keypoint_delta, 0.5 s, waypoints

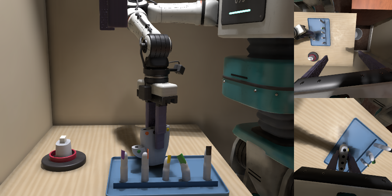R 24 276 767, -1 100 0, 51 0 -86, 33. L -53 -26 450, 0 100 0, 22 0 -97, 128. Base. Camera 351, 0 20 98, 100 -1 0

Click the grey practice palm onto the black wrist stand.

R434453508512500468488500531 L500500500 B500500500
